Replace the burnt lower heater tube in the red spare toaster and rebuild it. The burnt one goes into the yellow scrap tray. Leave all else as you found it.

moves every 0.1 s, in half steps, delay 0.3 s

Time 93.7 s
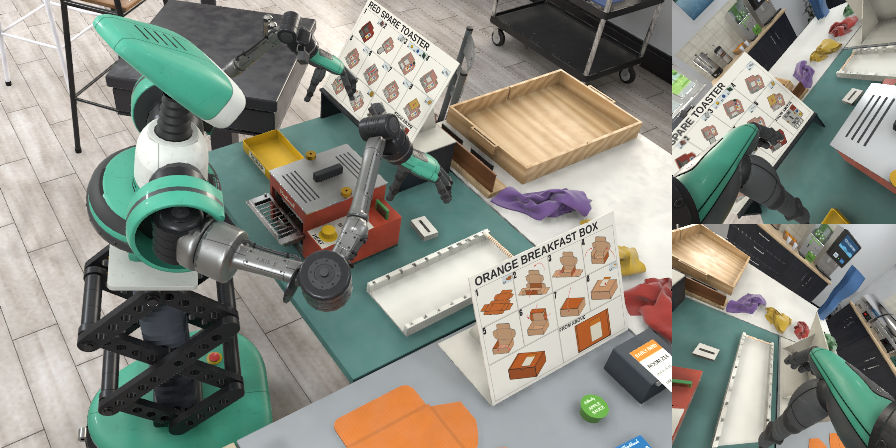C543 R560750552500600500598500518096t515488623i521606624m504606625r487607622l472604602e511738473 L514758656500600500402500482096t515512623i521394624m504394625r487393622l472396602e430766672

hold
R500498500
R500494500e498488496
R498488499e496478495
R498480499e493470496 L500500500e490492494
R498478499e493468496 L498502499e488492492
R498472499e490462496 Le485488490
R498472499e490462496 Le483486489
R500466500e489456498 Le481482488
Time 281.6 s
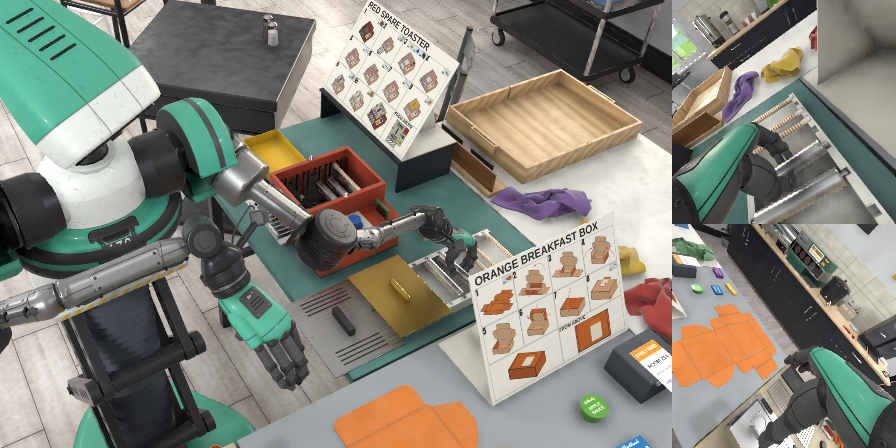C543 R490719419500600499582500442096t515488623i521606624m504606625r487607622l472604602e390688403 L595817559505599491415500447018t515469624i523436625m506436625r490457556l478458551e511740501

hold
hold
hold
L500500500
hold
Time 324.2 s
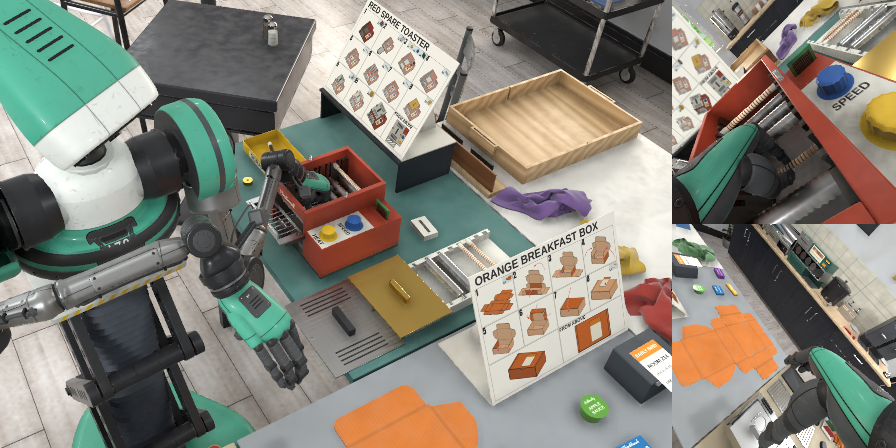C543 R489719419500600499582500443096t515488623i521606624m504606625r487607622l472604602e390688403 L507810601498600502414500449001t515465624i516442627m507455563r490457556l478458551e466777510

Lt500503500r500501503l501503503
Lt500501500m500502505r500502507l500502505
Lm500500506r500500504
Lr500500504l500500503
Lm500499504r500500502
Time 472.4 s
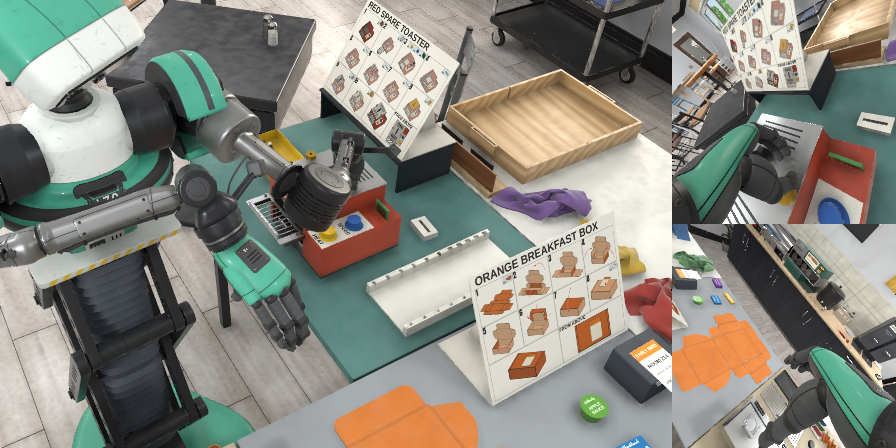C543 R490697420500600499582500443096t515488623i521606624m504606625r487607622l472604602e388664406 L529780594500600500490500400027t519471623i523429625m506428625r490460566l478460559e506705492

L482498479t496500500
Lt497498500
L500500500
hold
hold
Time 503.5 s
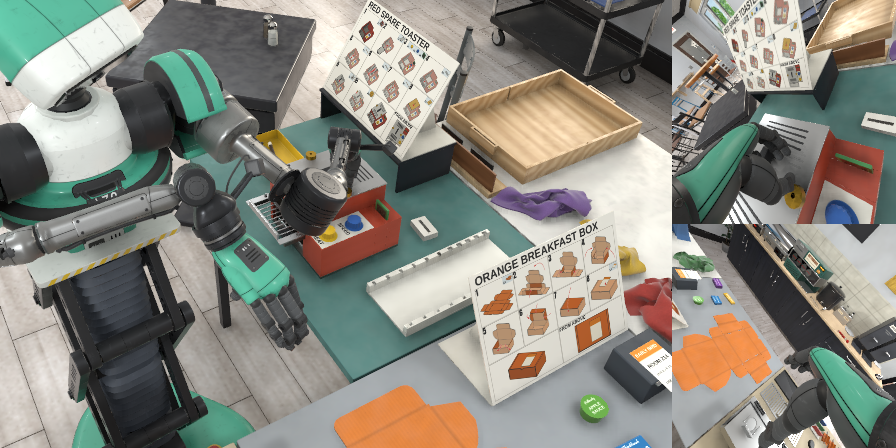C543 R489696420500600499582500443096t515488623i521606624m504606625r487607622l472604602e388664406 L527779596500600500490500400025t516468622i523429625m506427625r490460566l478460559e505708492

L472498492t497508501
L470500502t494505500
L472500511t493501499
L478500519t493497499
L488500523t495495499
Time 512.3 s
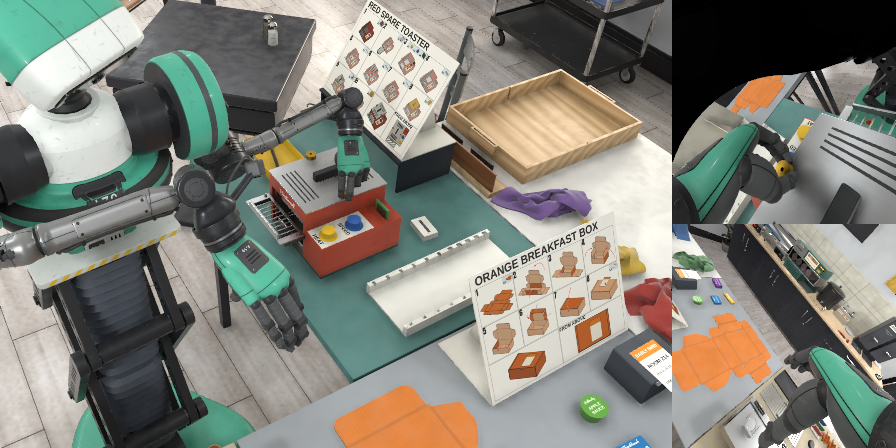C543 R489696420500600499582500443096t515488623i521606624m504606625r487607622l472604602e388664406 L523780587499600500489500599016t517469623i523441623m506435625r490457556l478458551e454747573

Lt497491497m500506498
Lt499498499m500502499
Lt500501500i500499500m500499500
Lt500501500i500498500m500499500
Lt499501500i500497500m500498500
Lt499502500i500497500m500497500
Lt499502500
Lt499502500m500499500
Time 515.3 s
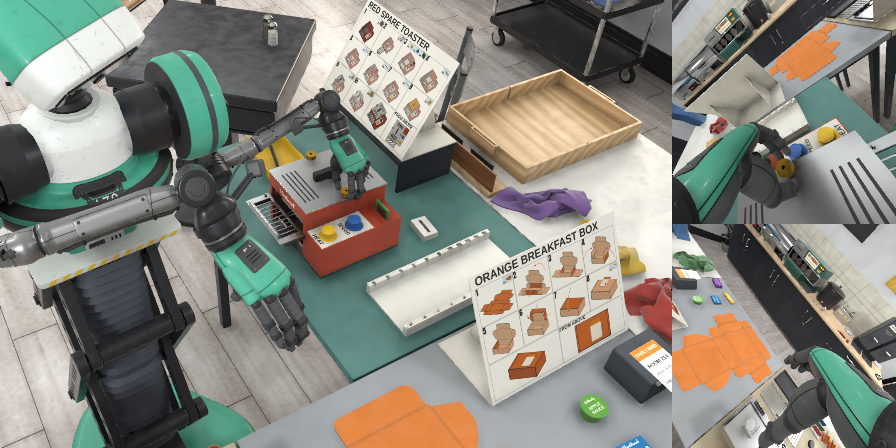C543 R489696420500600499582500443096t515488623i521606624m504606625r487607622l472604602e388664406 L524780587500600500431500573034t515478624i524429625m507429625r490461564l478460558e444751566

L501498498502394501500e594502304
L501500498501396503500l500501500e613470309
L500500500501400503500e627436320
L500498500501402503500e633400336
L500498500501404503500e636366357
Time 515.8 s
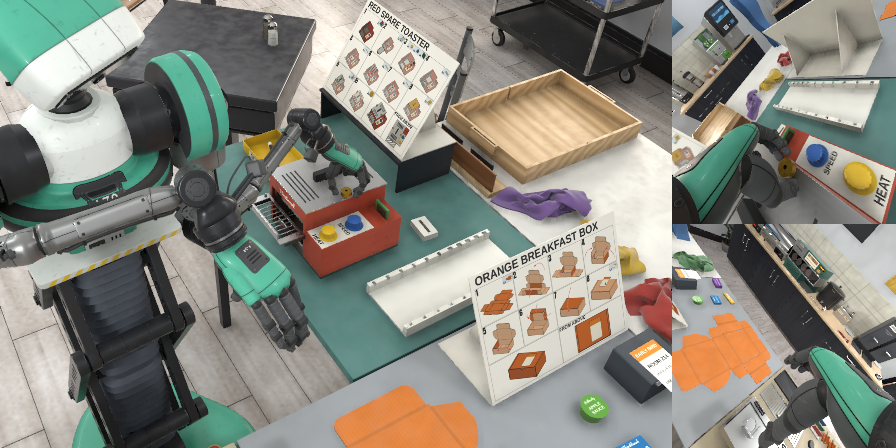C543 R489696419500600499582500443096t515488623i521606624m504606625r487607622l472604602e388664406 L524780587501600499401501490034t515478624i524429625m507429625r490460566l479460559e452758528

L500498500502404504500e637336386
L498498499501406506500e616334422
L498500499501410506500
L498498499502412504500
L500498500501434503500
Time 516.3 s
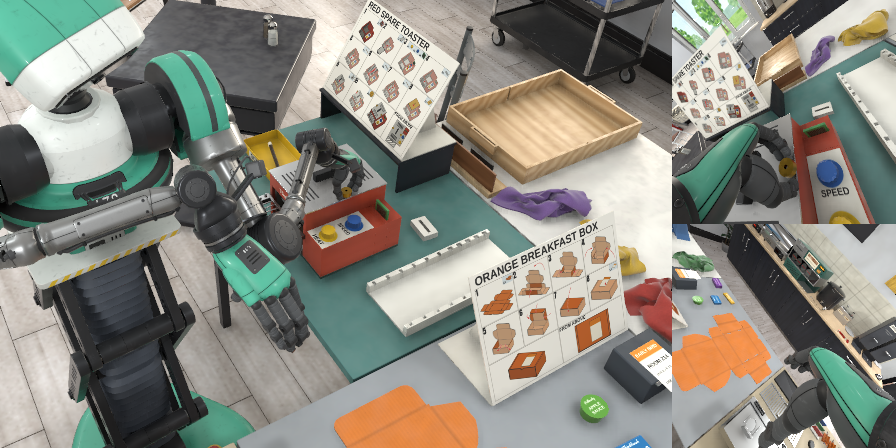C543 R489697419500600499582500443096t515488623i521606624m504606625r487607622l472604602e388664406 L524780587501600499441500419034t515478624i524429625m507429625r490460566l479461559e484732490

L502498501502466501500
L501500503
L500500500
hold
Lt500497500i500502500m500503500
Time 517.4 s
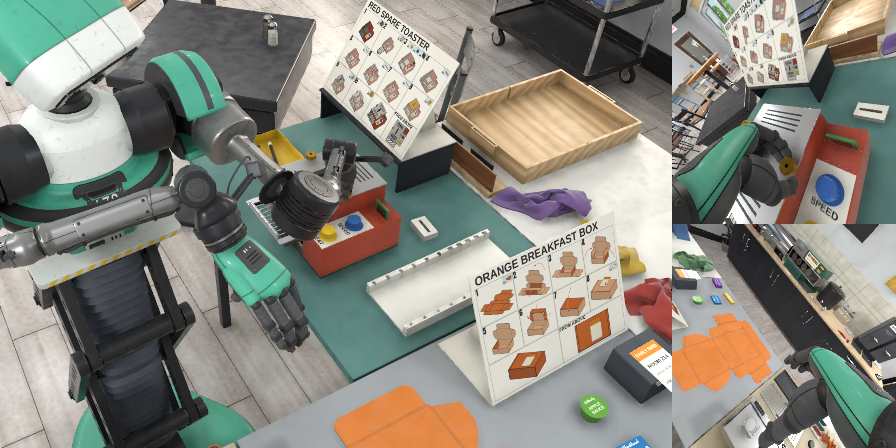C543 R489697419500600499582500443096t515488623i521606624m504606625r487607622l472604602e388664406 L524780587500600500491500400027t515474624i524432625m507433625r490460566l479461559e501704485

Lt500494498i499502499m500504498r500500499
Lt500489497i499505499m500507498r500500497l501500497
Lt500494498i499503499m500505498
Lt500493498i499504499m500505498r500500497
Lt501491498i499504499m500506498r500500497l501499497
hold
Lr500500497
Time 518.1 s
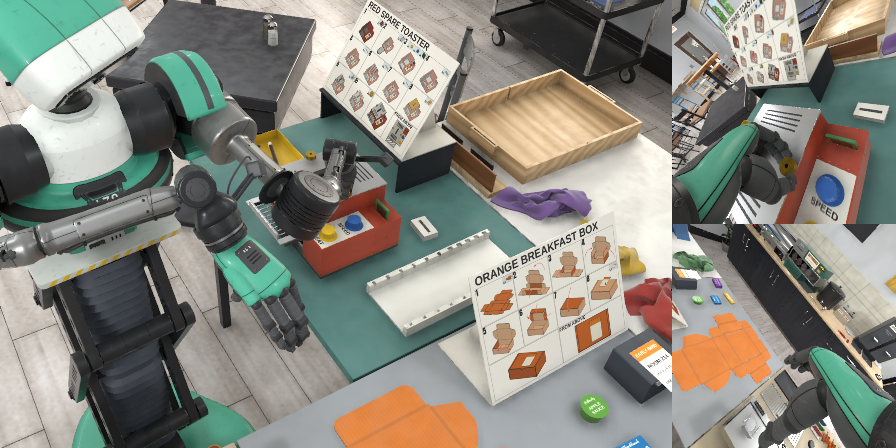C543 R489697420500600499582500443096t515488623i521606624m504606625r487607622l472604602e388664406 L524780587500600500491500400021t515471624i524435625m506435625r490460563l479461557e501704485

L498500499500520500500t500491498r500499497l500500498
L500500500500552500500i500505499l500500498
L500500500500576500500
L501498498500586500500t498489497i500506499m499506498r499499498l500499499
L501500498498588499500t498487496i499507498l500499499
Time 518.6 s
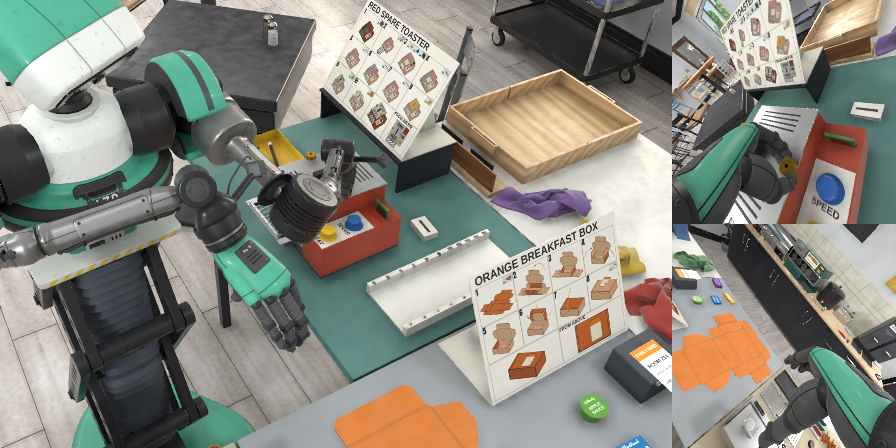C543 R489697420500600499582500443096t515488623i521606624m504606625r487607622l472604602e388664406 L524781587500600500482500402021t516471624i523434625m507435625r490460559l479460553e500705485

L502500497499586497500t499490497
L502500497499586497500t499489497i499509497r500499499l500499499
L501500498500494500500t497488496i499510497m501505498e503494495
Lt496488496r500498499
Lt495487496i498508498m501503499
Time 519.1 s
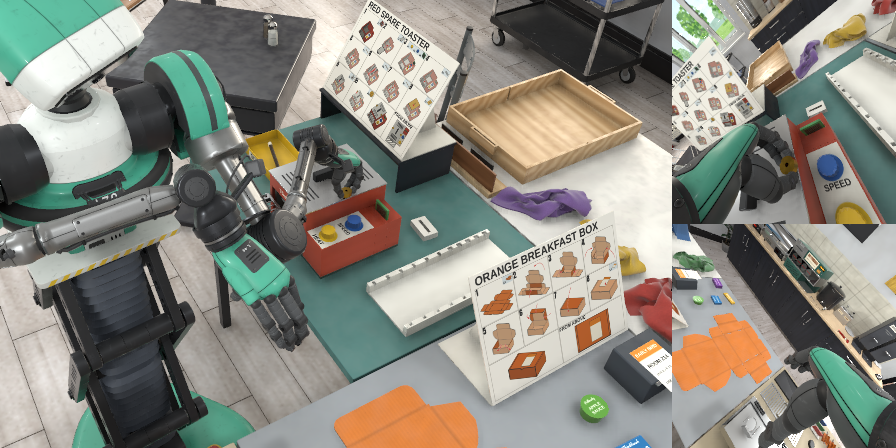C543 R489696420500600499582500443096t515488623i521606624m504606625r487607622l472604602e388664406 L523780588499600501422500438018t518469623i524433625m505438625r490459557l479459552e487731491

Lm501506498
hold
L499500502
hold
hold
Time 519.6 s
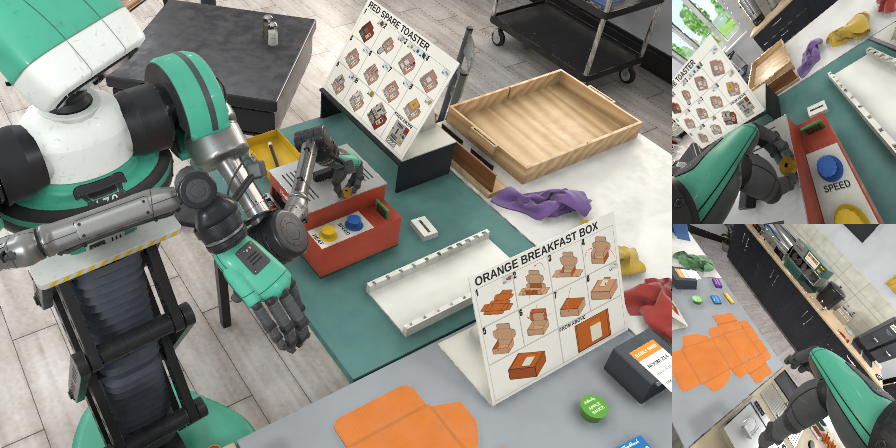C543 R490697419500600499582500443096t515488623i521606624m504606625r487607622l472604602e388664406 L524780587499600500428500430019t515469623i524434625m505437625r490457556l478458551e487731491

hold
Lt500488497
Lt500494499i499504499m500503499
Lt499500500i500499500m500499500
Lt500501500
Lt500502500i500498500m500498500
Lt500502500i500498500m500498500
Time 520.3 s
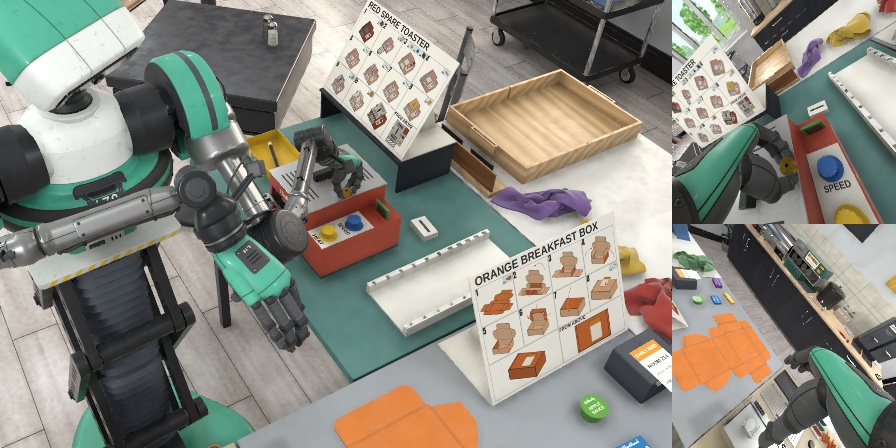C543 R489697419500600499582500443096t515488623i521606624m504606625r487607622l472604602e388664406 L524780588499600500428500430021t515470624i525433625m505436625r490457556l478458551e487731491

Lt500503500i500498500m500497500
Lt500502500i500498500
Li499500500m500497500r500501501l500500501
Lt500502500r500502504l500501504
Lm501498500r500501503l500501503
Lr500501506l501502505
Lt500501500i500499500l500500503
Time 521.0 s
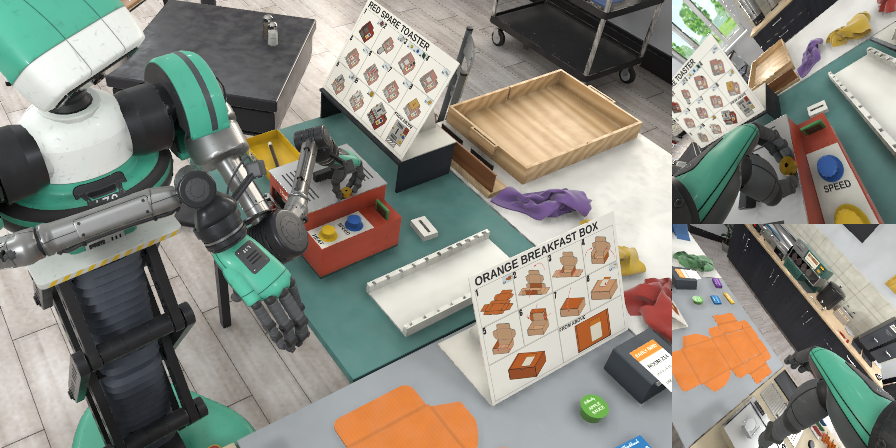C543 R489697419500600499582500443096t515488623i521606624m504606625r487607622l472604602e388664406 L524781588499600500428500430028t515474624i524430625m505431625r490457556l478458551e487731491

Ll500500503
Lr500500502l500500502
Lr500500502
L500494500t500505500i500496500m500496500r500500502
L500478500t500507500i500494500m500494500l501500501
L501458498t500504500i500497500m500497500r500501501
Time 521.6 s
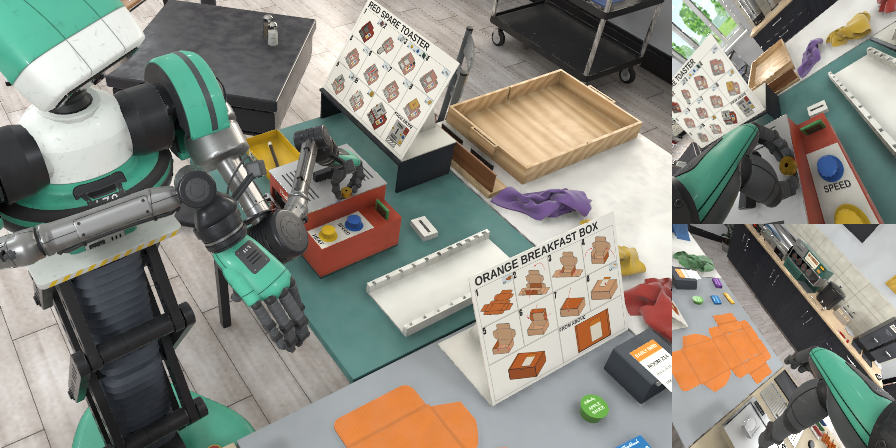C543 R489697419500600499582500443096t515488623i521606624m504606625r487607622l472604602e388664406 L524781588499600500428500430030t515475624i524430625m506430625r490459563l478460558e487731491

L506436499t500507500i500494500m500494500
L512420503t500511500i500490500m500490500l500501501
L526408507t500514500i500486500m500486500
L540402509
L547398509
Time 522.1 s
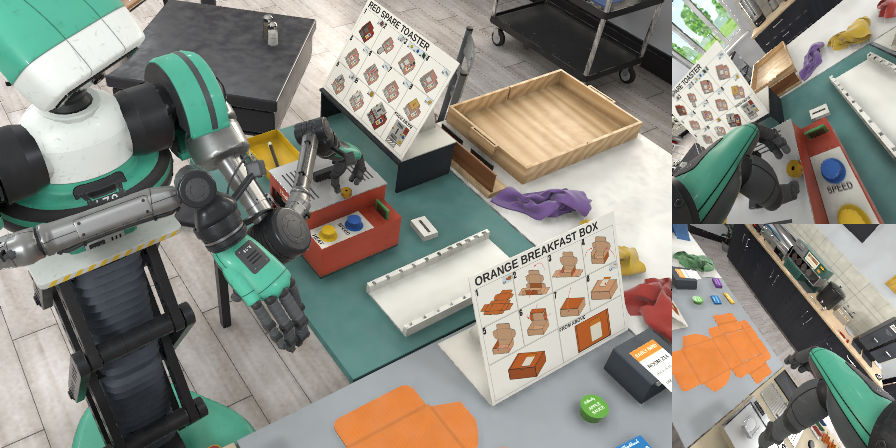C543 R489697419500600499582500443096t515488623i521606624m504606625r487607622l472604602e388664406 L524773587499600500428500430042t515482624i524425625m506425625r490460566l479460559e489729490

L543406506
L526440504
L511478502
hold
hold
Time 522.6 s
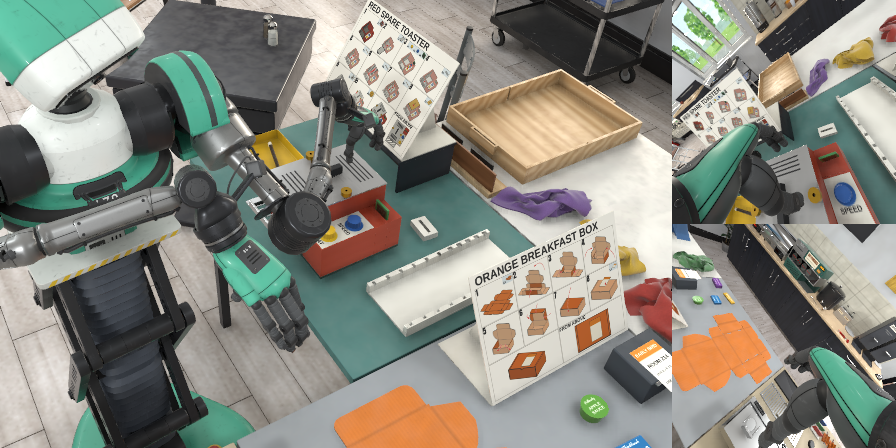C543 R489697420500600499582500443096t515488623i521606624m504606625r487607622l472604602e388664406 L533749589499600500428500430070t515495624i524411625m506411625r490460566l478461560e499722495

hold
hold
hold
hold
hold
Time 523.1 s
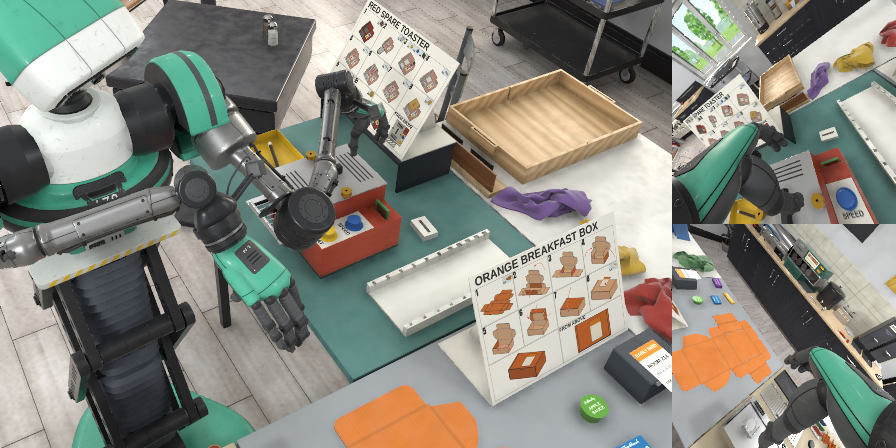C543 R489697419500600499582500443096t515488623i521606624m504606625r487607622l472604602e388664406 L534747589499600500428499430070t515495624i524411625m506411625r490460566l478461560e500721496

hold
hold
hold
hold
hold
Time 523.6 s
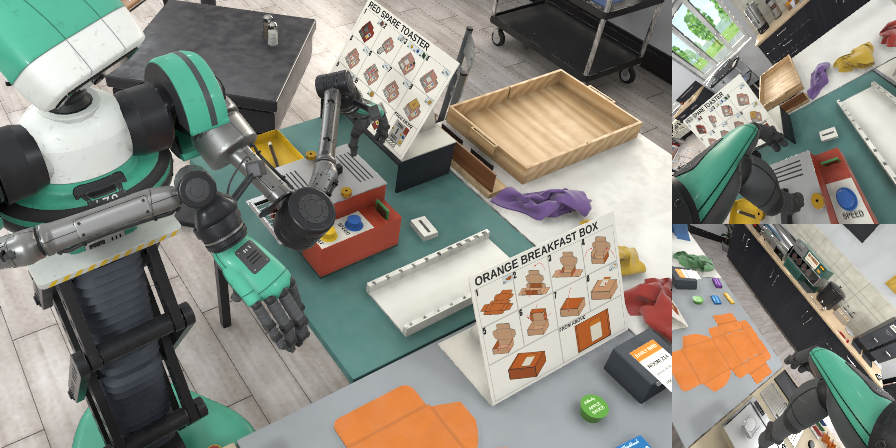C543 R489697419500600499582500443096t515488623i521606624m504606625r487607622l472604602e388664406 L534747589499600500428499430070t515495624i524411625m506411625r490460566l478461560e500721496

done
